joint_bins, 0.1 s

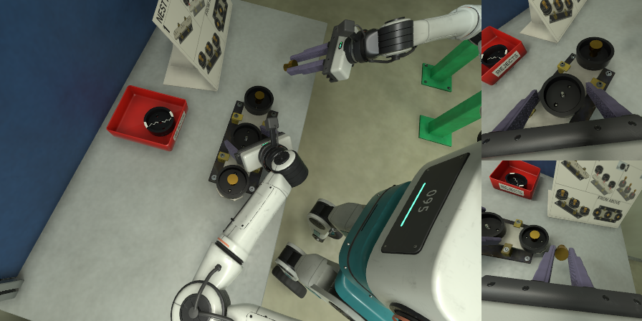R joints 87 66 -80 128 -122 69 -142, 529 -232 166, 68 13 -72, 39 -90 21, 29. L joints 77 27 -91 115 -143 71 70, 517 -6 61, 62 -28 -74, -42 -91 0, 108. Torso joints 360. Base. Camera 360 260 725, 17 -28 -94, -77 -63 5

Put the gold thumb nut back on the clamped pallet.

128 128 128 128 128 128 128 38 128 128 128 129 129 129 128 216 128 128 128 128
